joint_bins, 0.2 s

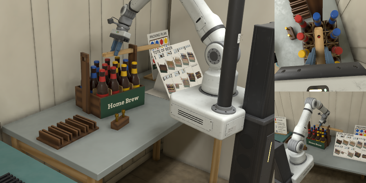R joints -1 39 88 30 57 -107, 658 106 288, -1 42 -91, 100 1 -1, 24. Torso joints 602. Base. Camera -741 1153 733, 71 -61 -35, -65 -76 2

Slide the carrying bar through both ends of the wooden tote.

128 128 128 128 128 128 1 128 128 128 128
